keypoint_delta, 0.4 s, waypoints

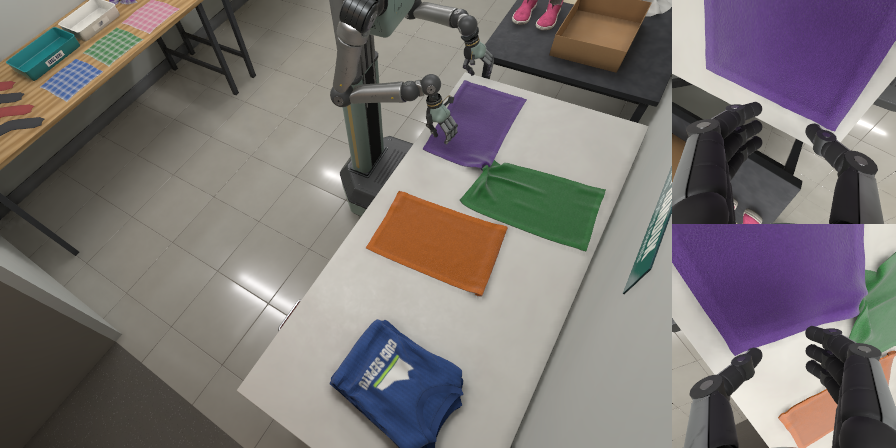R 244 1367 1244, 22 95 -23, 69 -31 -65, 50, tips 0 -35 145, 23 33 147, 0 33 147, -23 33 147. L 454 1367 1602, 32 94 -9, -89 33 31, 50, tips 0 35 145, 23 -33 147, 0 -33 147, -23 -33 146. Base. Camera 2266, -12 84 53, 99 14 0

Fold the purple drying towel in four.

R462522509475498523488521546t500500500i500500500m500501500r500500500 L477521528454500514456522482t500500500i500500499m500500500r500499500 B500500500
